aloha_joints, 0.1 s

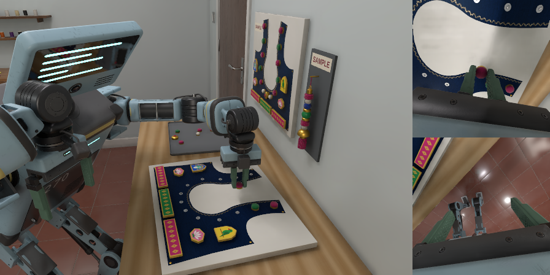R joints 151 51 -76 125 -55 107 -99, 357 -213 219, 0 0 -100, 0 -100 0, 110. L joints 126 22 -77 69 -94 103 -14, 632 153 78, -1 0 -100, 87 50 -1, 22. Torso joints 275. Base. Camera 811 -576 590, -33 84 -43, 93 36 -1
[2.196, 0.385, -1.343, 1.205, -1.641, 1.797, -0.238, 0.20, 2.642, 0.897, -1.322, 2.182, -0.964, 1.873, -1.725, 1.00, 0.275, 0.000, 0.000, 0.000]

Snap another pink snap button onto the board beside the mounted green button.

[2.207, 0.264, -1.352, 1.087, -1.656, 1.783, -0.235, 0.00, 2.642, 0.897, -1.322, 2.182, -0.964, 1.873, -1.724, 1.00, 0.275, 0.000, 0.000, 0.000]
